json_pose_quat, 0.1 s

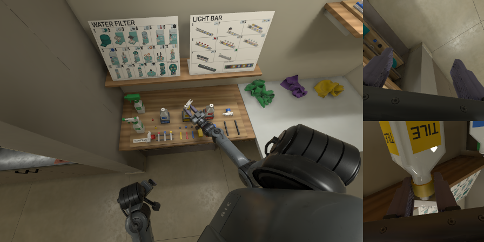R 473 -442 1020, 98 -20 0, 20 98 0, 34. L 310 91 1077, 0 0 -100, 0 100 0, 94. Base. Head -50 65. Camera 199 -47 1815, 28 -33 -90, -77 -64 0
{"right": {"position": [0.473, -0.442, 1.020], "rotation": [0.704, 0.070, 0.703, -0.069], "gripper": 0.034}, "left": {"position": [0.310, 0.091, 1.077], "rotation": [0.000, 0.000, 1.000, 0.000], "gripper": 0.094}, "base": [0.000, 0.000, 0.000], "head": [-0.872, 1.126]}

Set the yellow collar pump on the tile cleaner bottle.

{"right": {"position": [0.472, -0.443, 1.019], "rotation": [0.703, 0.072, 0.704, -0.070], "gripper": 0.045}, "left": {"position": [0.310, 0.090, 1.077]}}
